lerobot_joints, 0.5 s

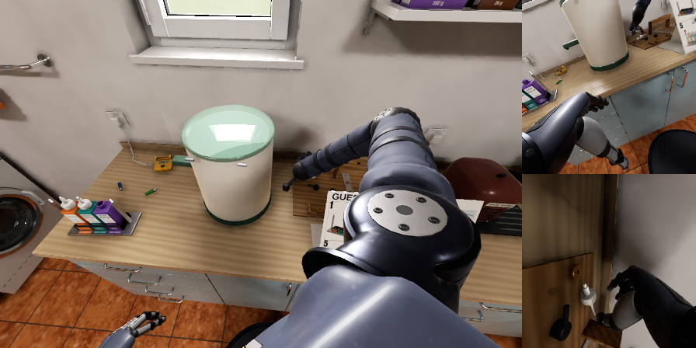R joints 70 73 -123 86 12 -62 75, 402 -666 70, -28 -70 -66, 93 -38 0, 28, tips 15 17 125, 15 77 125, 6 43 74, -10 41 66, -22 39 60. L joints -21 14 -1 126 53 -79 -33, 302 120 86, -18 -29 -94, -66 74 -10, 96, tips 15 12 123, 21 -106 124, 4 -106 125, -13 -107 122, -28 -104 102. Torso joints 866. Base. Head -44 47. Camera 107 -55 717, 49 -47 -73, -69 -72 0
{"right_j1.pos": 69.9, "right_j2.pos": 72.7, "right_j3.pos": -123.5, "right_j4.pos": 85.8, "right_j5.pos": 12.2, "right_j6.pos": -62.2, "right_j7.pos": 74.9, "right_grip.pos": 29, "right_thumb_x.pos": 15.3, "right_thumb_y.pos": 16.9, "right_thumb_z.pos": 124.5, "right_index_x.pos": 15.4, "right_index_y.pos": 76.6, "right_index_z.pos": 125.5, "right_middle_x.pos": 6.0, "right_middle_y.pos": 43.2, "right_middle_z.pos": 74.3, "right_ring_x.pos": -10.0, "right_ring_y.pos": 40.5, "right_ring_z.pos": 65.8, "right_little_x.pos": -21.5, "right_little_y.pos": 38.8, "right_little_z.pos": 59.9, "left_j1.pos": -20.8, "left_j2.pos": 14.2, "left_j3.pos": -0.6, "left_j4.pos": 125.6, "left_j5.pos": 53.1, "left_j6.pos": -79.2, "left_j7.pos": -32.7, "left_grip.pos": 100, "left_thumb_x.pos": 15.0, "left_thumb_y.pos": 12.0, "left_thumb_z.pos": 123.1, "left_index_x.pos": 21.1, "left_index_y.pos": -105.7, "left_index_z.pos": 124.2, "left_middle_x.pos": 4.0, "left_middle_y.pos": -106.2, "left_middle_z.pos": 125.3, "left_ring_x.pos": -12.5, "left_ring_y.pos": -106.9, "left_ring_z.pos": 121.5, "left_little_x.pos": -28.1, "left_little_y.pos": -104.4, "left_little_z.pos": 102.2, "t1.pos": 865.9, "forward.pos": 0.0, "left.pos": 0.0, "turn_left.pos": 0.0, "pan.pos": -43.9, "tilt.pos": 47.1}

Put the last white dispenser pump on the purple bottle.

{"right_j1.pos": 67.6, "right_j2.pos": 69.9, "right_j3.pos": -123.6, "right_j4.pos": 82.8, "right_j5.pos": 12.3, "right_j6.pos": -62.9, "right_j7.pos": 76.5, "right_grip.pos": 29, "right_thumb_x.pos": 15.6, "right_thumb_y.pos": 17.1, "right_thumb_z.pos": 124.4, "right_index_x.pos": 15.1, "right_index_y.pos": 76.3, "right_index_z.pos": 125.4, "right_middle_x.pos": 5.8, "right_middle_y.pos": 43.4, "right_middle_z.pos": 73.8, "right_ring_x.pos": -10.1, "right_ring_y.pos": 40.5, "right_ring_z.pos": 65.8, "right_little_x.pos": -21.6, "right_little_y.pos": 38.7, "right_little_z.pos": 59.7, "left_j1.pos": -20.7, "left_j2.pos": 14.2, "left_j3.pos": -0.6, "left_j4.pos": 125.5, "left_j5.pos": 53.1, "left_j6.pos": -79.3, "left_j7.pos": -32.7, "left_grip.pos": 100, "left_thumb_x.pos": 15.0, "left_thumb_y.pos": 12.0, "left_thumb_z.pos": 123.1, "left_index_x.pos": 21.1, "left_index_y.pos": -105.7, "left_index_z.pos": 124.2, "left_middle_x.pos": 4.0, "left_middle_y.pos": -106.2, "left_middle_z.pos": 125.3, "left_ring_x.pos": -12.6, "left_ring_y.pos": -106.9, "left_ring_z.pos": 121.5, "left_little_x.pos": -28.2, "left_little_y.pos": -104.4, "left_little_z.pos": 102.2, "t1.pos": 865.8, "forward.pos": 0.0, "left.pos": 0.0, "turn_left.pos": 0.0, "pan.pos": -43.9, "tilt.pos": 47.1}
